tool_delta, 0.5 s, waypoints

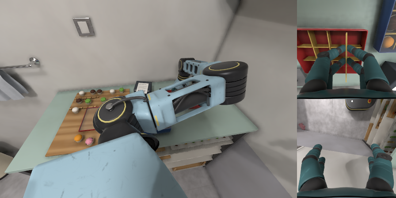R 474 315 -124, 0 100 0, -35 0 94, 112, tips 19 -66 131, 19 66 131, -19 66 131, -19 -66 131. L 193 483 521, -1 100 0, -99 -1 -10, 0, tips 19 6 131, 19 -7 131, -19 -7 131, -19 7 131. Base. Head 70 44. Camera 558, 0 70 72, 100 0 0

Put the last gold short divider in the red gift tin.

R500500500500500500500 L502499507501492501500t500490496i500517491m500515493r500485492 B500500500 E499500
